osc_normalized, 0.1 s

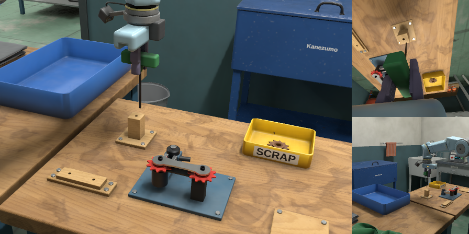R 688 -131 971, 1 1 -100, 100 -3 1, 21. Camera -14 -439 1272, 83 27 -48, 33 -94 4

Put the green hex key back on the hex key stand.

[-0.004, 0.004, -0.006, -0.006, 0.012, 0.005, 1.00]
